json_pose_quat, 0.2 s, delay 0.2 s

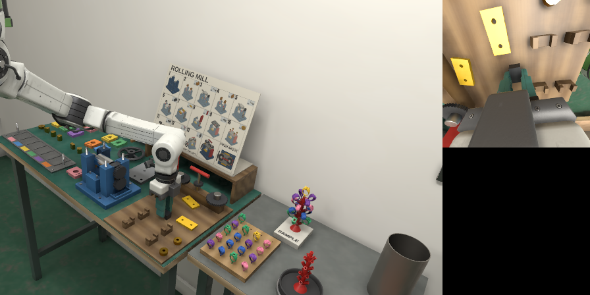R 738 -140 31, 0 0 -100, -98 -21 0, 23. Base. Camera 179 -851 741, 66 59 -46, 71 -70 12
{"arm": {"position": [0.738, -0.140, 0.031], "rotation": [0.001, -0.779, 0.627, 0.000], "gripper": 0.023}, "base": [0.000, 0.000, 0.000]}

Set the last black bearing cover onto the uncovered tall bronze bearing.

{"arm": {"position": [0.738, -0.139, 0.047], "rotation": [0.001, -0.785, 0.620, 0.000], "gripper": 0.000}}
